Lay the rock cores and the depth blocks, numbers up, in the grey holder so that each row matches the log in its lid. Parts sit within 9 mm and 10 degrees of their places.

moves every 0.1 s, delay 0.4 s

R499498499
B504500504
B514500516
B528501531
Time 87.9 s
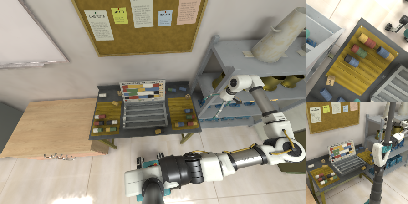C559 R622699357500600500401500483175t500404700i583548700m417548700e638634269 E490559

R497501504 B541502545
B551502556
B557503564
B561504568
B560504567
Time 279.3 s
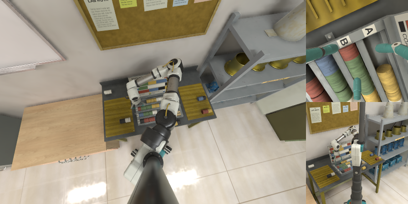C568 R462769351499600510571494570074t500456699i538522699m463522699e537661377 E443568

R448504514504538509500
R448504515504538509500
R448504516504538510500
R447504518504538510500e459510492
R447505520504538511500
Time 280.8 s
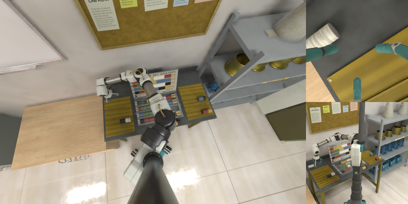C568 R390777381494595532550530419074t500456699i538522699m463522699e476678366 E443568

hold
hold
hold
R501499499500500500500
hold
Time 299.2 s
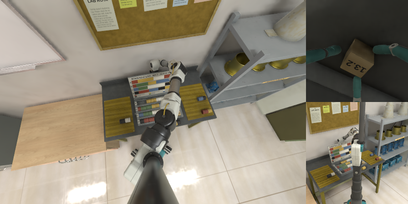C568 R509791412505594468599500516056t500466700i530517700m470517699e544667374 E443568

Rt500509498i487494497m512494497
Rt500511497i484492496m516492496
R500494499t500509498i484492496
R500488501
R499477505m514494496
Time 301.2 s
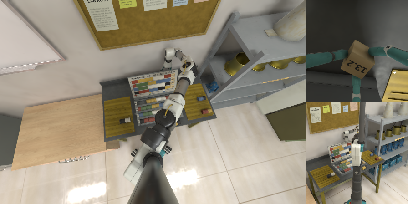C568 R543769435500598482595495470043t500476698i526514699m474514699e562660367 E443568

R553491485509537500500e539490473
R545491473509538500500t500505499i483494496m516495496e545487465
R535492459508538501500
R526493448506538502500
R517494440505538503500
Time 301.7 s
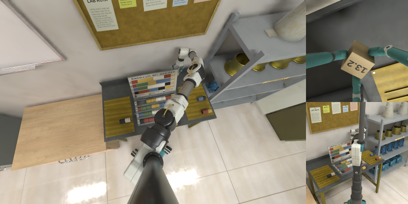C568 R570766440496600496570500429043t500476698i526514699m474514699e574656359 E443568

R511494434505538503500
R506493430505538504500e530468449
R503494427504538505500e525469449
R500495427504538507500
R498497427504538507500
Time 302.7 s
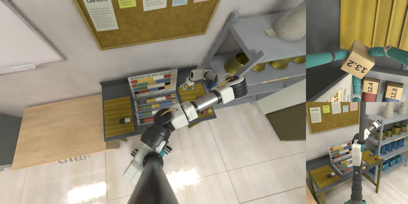C568 R582763394495598518470516406043t500476698i526514699m474514699e602629320 E443568

R469510437502537511500
R466510441501536511500
R467509446501534510500e482508538
R473507455502528508500t500504499
R480504466502521506500e497517518
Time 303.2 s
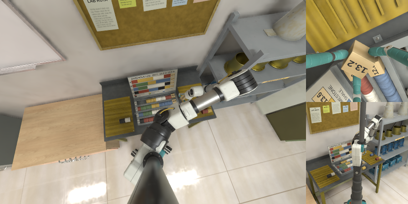C568 R575766366493596526423511438043t500476698i526514699m474515699e597613317 E443568

R486502479501513503500e498513513
Re498507508
Rm516496496
R498500499500501500500
hold
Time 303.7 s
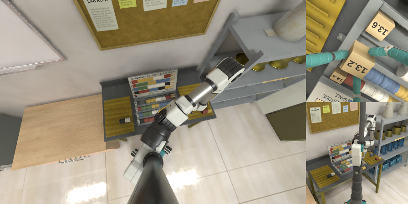C568 R564769346493595531403501476043t500476698i526515699m474515699e588613334 E443568

hold
R499499502497499500500
R500499505494499500500
R501499507491499500500i483496496
R501499507491499500500
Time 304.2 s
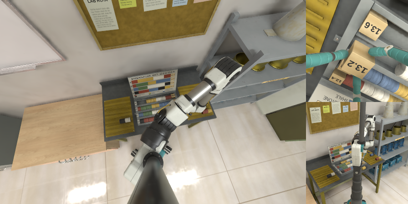C568 R563770344494595532402500480043t500476698i526515699m474515699e587615336 E443568

R500499505
R499499502497500500500
hold
Rt500503500
hold
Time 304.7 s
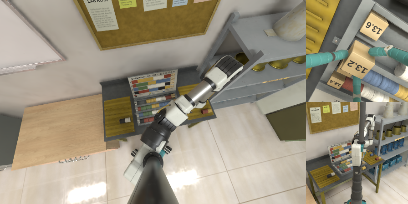C568 R564770346493597522402498479043t500476698i526515699m474515699e586612335 E443568

hold
hold
hold
R497500500
hold
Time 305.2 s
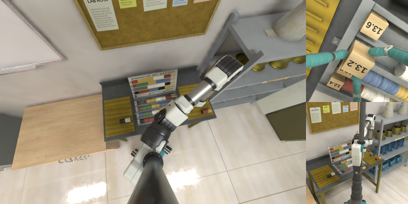C568 R564770346493598521402498479043t500476699i526515699m474515699e586611335 E443568

Rt500503499
R498499500
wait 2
R497504500500500499500m517496496
R496510501
R495518503
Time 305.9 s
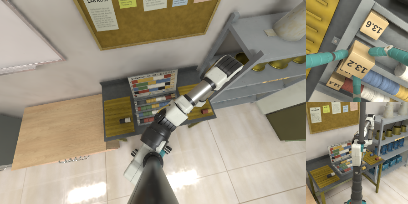C568 R563771347493598521402498479043t500476699i526515699m474515699e586612335 E443568

R495523505500500499500
R496524505
R497522505
R498518504
R498515503
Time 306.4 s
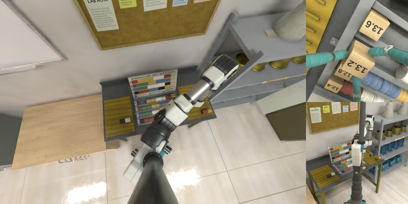C568 R563775348494598521402498479043t500476699i526515699m474515699e585615339 E443568

R499511502
R500508501
hold
R500501499
hold
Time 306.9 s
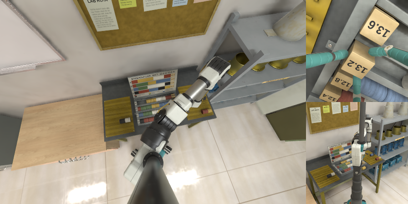C568 R562784350494598521402499479043t500476699i526515699m474515699e584625346 E443568

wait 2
Rt500501500i491498498m509498498
Rt500501500i500500501m500500501
Rt500499500i501501500m499501500
Rt500498500i501501500m499501500
Rt500497500i502501500m499501500
Rt500497500i502501500m498501500
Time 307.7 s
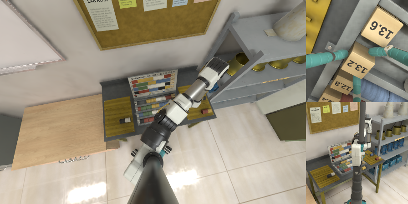C568 R562786350495598520402499479043t500476699i526515699m474515699e584627347 E443568

Rt500491500i507504500m495503499
Rt500491500i508505500
Ri509505500m499501500
Ri509504500
R499495498i510503500
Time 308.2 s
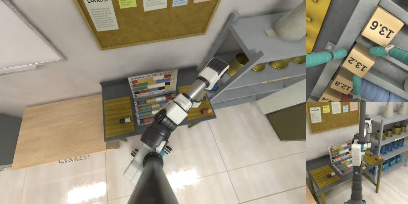C568 R562786350495598520402499479049t500473699i527516699m471516700e584627347 E443568

R499489496i510503501
R500478493i509502501
R501466491
R501460493500498499500
R502461499500497499500i496498500
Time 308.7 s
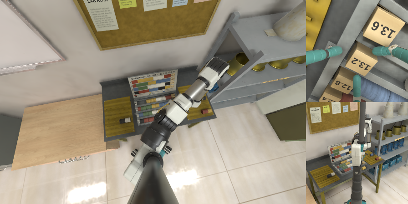C568 R562785350495598520402499479061t500464699i532520699m468518700e584627347 E443568

R505464512500493498500i493497500
R509466529500488497500i493497500
R514467544499483496500
R517468554499479495500i498499500
R518470559498477495500
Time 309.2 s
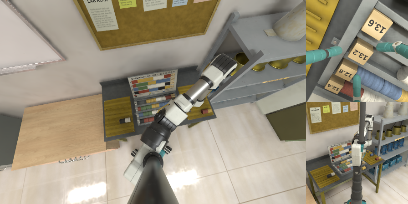C568 R563771348495598520403500477064t500464699i538521700m468518700e583610337 E443568

R519472562498477495500e522508474
R519474563498476495500e522517483
R519474562498476494500e519522493
R517475560497475494500e513523503
R516475557496475493500
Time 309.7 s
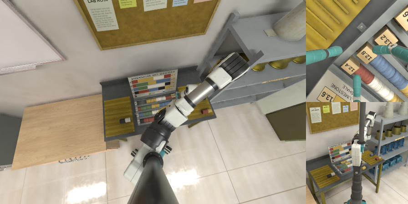C568 R569759366496598518411505454061t500464699i532518700m468518700e585602328 E443568

R512479545495477493500
R506484527495481494500
R497491505494486494500
R488496486494490494500
R476500471494492495500
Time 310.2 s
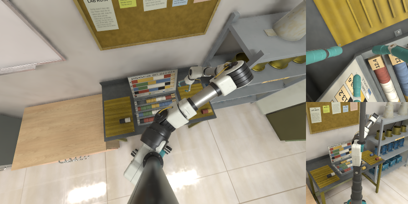C568 R579747395499599512437509423060t500464699i532518700m468518700e591609326 E443568

R463501461493492497500
R453501456494492498500e486489509
R447500456495492499500
R444500457496493500500
R443501459496493501500
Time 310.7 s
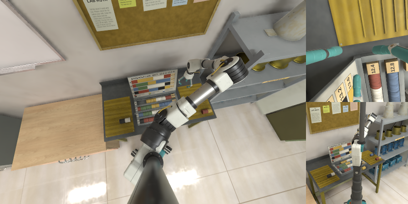C568 R575745392506600503454505411060t500464699i532518700m468518700e585605329 E443568

R441504461496493502500
R440507463497492502500e483503523
R439509464498492502500e482507527
R439510466499492502500
R438511466499492502500
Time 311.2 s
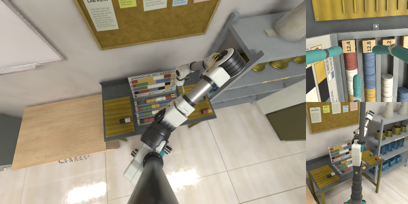C568 R553746374507600497464500407060t500464699i532518700m468518700e577599334 E443568

R438512467499492502500
R438512467500492502500
R438513468500493502500
R438514468500492502500
R438515468500492501500
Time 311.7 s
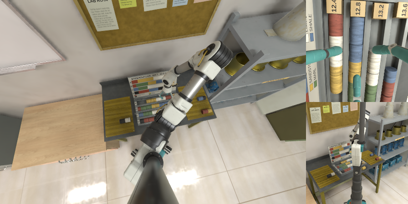C568 R527750360505600496476497403060t500464699i532518700m468518700e566602348 E443568

R442514470500493501500
R449511474501494502500
R456509478501495502500
R459509479501495502500
R457510479501495501500e495618495
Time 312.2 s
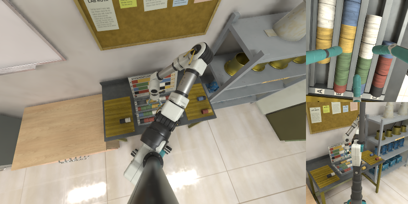C568 R501757346504600496488496401060t500464699i532518700m468518700e562628364 E443568

R455511477501495501500e478606493
R449512475501493501500e459592493
R443513471501492501500e446583491
R439514469501492501500e437574488
R438515469502492501500
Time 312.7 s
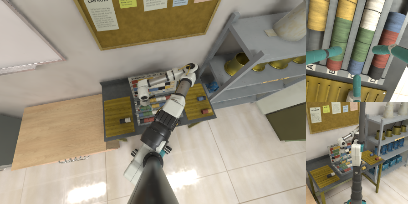C568 R483761338502600496495496400060t500464699i532518700m468518700e564667366 E443568

R438515469502492501500
R439516470502492501500e435538485
R442515471501492501500e439522490
R447514474501493501500e445513491
R457511479501494501500
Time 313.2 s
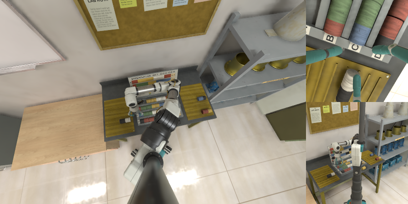C568 R460767327501600497506497400060t500464699i532518700m468518700e540704362 E443568

R468508484501495501500
R481504489
R491501494
hold
R500499499500500501500
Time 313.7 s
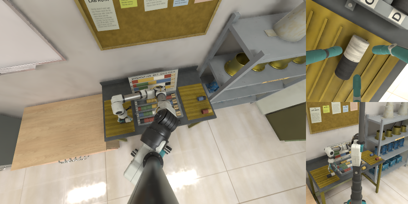C568 R436774316501600499517499402060t500464699i532518700m468518700e513716356 E443568

hold
hold
R501505498t500495501i503502500m497502500
R501513497t500492501i506504500m494504500
R501523497t500494500i505503500
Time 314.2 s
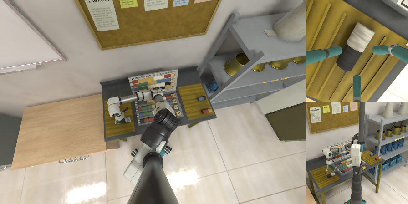C568 R431775314500600500520500402060t500464699i532518700m468518700e508718355 E443568

R500529498
R500529499
R500526499
R500520498
R500513498
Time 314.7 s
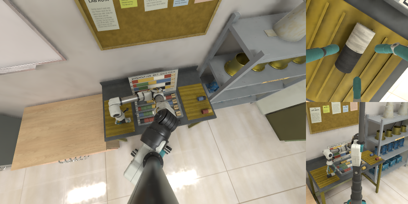C568 R431779314500600500520500402073t500457700i537521700m463521700e510719354 E443568

R500507499
hold
hold
hold
hold
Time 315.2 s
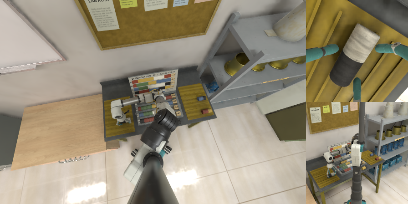C568 R431790314500600500520500402074t500457699i537522700m462522700e511721352 E443568

hold
R501498498
hold
hold
R501499498
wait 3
Rt500505500i495497500m505497500
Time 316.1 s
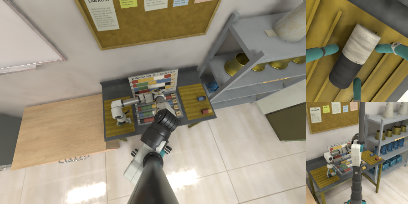C568 R431791314500600500520500402074t500457699i537522700m462522700e512721352 E443568

Rt500511500i490494500m510494500
Rt500512500i489494500m510494500
Rt500501500i499499500m501499500
Rt500506499i494495498m507495498
Rt500513496i485489495m515489495
Rt500518495i480486493m521486493
Rt500518495i484487495m515487495
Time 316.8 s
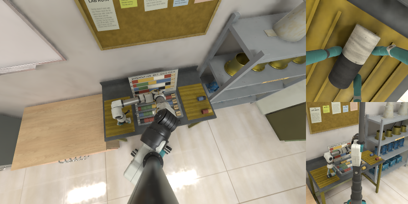C568 R431791314500600500520500402057t500464700i529518700m470518700e512722352 E443568

R500494499t500523495i488486496m511486496
R500487499t500521496i490485497m508486497
R500475499i491484496m508485497
R500462499i491483496m508484497
R503455500501497500500i492483496m507484497
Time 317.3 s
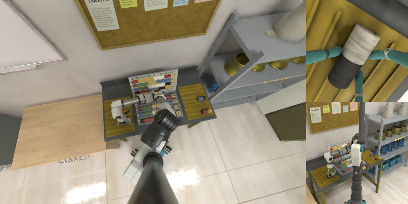C568 R431791314500600500520500402045t500465698i520516697m480516697e512722352 E443568

R508456501500493500500
R518464504500486500500i493483496m506484496
R530473508500477500500
R540482511500469500500i495483496m505484496
R546489513500464500500
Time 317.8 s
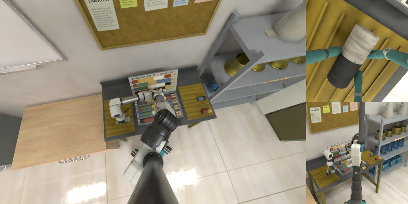C568 R432778314500600500522500402045t500464699i521515698m479514698e510719354 E443568

R548493514500462500500i496483497m504484497
R549494514500461499500
R549495514500461499500
R549495514500461499500
R549496514499461500500
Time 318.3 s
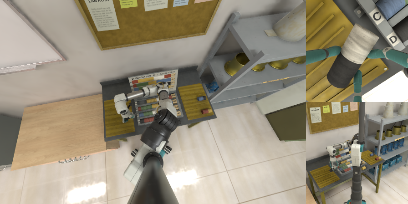C568 R446770319499600500558500418045t500463699i521514698m479514698e521709362 E443568

R548496514499461500500
R548496514499461500500
R548497513500461500500
R549497514500461500500
R549497513499460500500m503484497
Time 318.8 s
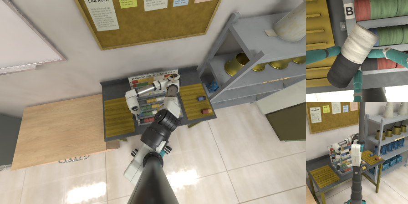C568 R467769325500600499593500464045t500463699i521513698m479514698e542691368 E443568

R549497514499460501500
R548497514499461501500i484490494m515490494
R548497514500461501500
R548498514500461500500
R548499514500461500500i491487496m511485495
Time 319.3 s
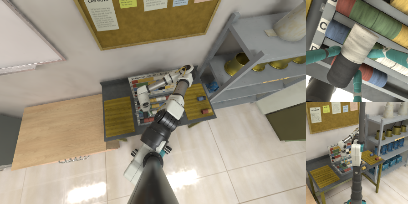C568 R489768332501600498596500527045t500463699i521513698m479513698e563661367 E443568

R549500514499461501500i493485496m509484496
R549500514499460501500
R549501514499460501500
R549501514500460501500i493485496m507484496
R549502514500461501500
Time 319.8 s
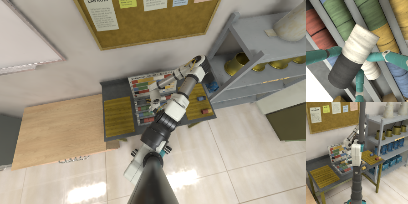C568 R510769339501600497565501576041t500464699i516515697m484516697e570634361 E443568

R547502514500462501500
R544503512499464500500i494485496m506484496e482478500
R536502510499470500500e482485503
R527501507500477500500e484491504
R517500504500485500500i495485497m505483497e487495505
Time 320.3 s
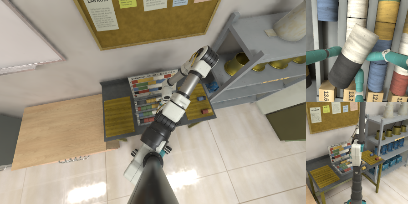C568 R529770345500600497518503598041t500464699i516515697m484515697e568619356 E443568

Re492499504
R502499497
Ri496484497
hold
hold
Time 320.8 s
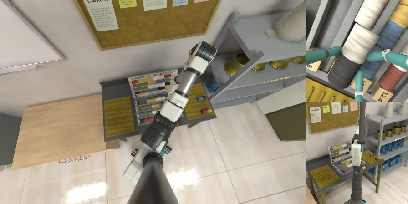C568 R542771350501600497481503598041t500464699i516514697m483515697e562611357 E443568

Ri497485497m504483496
hold
R498500495
R497500494i498484497m503483496
R497500494
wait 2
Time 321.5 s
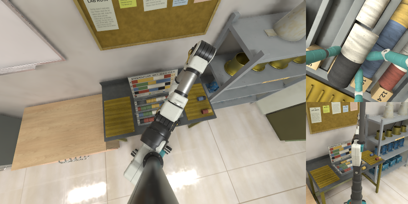C568 R543771350501600497480504598041t500463699i517514697m483514697e561611357 E443568

R500503493499500504500
R503509495499500506500i499485497m502483497
R505518497500501506500e503519508
R503524498500501505500e511529507
R499527495e516533506
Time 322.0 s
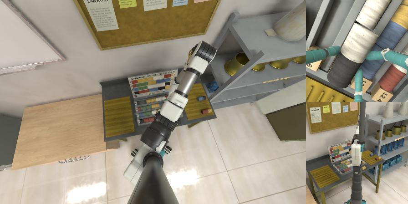C568 R542771349501600497480504598041t500463699i517513697m483514697e562611357 E443568

R498525494e514534505
R496521494e512528504
R497518495
R498514495
R499512495i487492497m513490495
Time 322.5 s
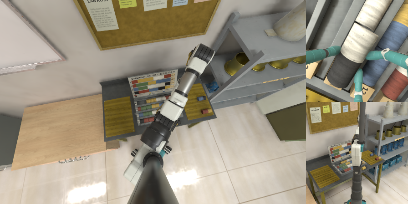C568 R543779349494600495481503598041t500462700i517513697m483513697e563618359 E443568

R499512496
hold
R499506499501500500500
Ri495487497m505490498
hold
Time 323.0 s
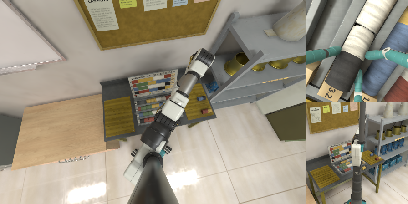C568 R543785349493600495481504598040t500465699i516515696m484515697e568626361 E443568

hold
Ri496485498
R498503499501500499500
R497502498501500496500
R496501497502500492500
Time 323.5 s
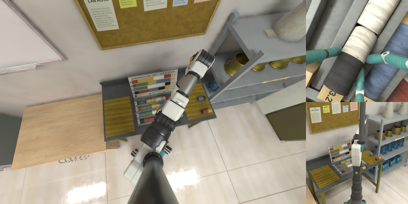C568 R543786349494600495480503598036t500465699i512516696m488514696e568627361 E443568

R495501496503500487500i497484497
R494501496505500481500
R493501495506500476500
R492501496506500475500i498482498m506488497
R492501496506500476500
R494501497505500480500i500482499m507488496
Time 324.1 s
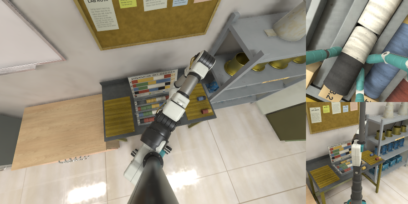C568 R543786348501600497481504598037t500465699i512516696m487514696e570629360 E443568

R495501497504500485500
R497500497502500490500i502482499
R498500497
R499497497
R500493497500500500500
